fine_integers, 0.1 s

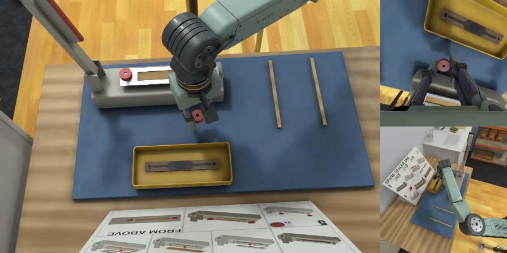R 766 -226 875, 0 0 -100, 21 -98 0, 26. Camera 1113 -260 1580, -42 2 -91, 16 98 -6
76555,-22643,87537,-31225,-3282,-37,2586

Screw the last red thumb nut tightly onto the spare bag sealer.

76551,-22646,88386,-31217,-3284,-18,1926
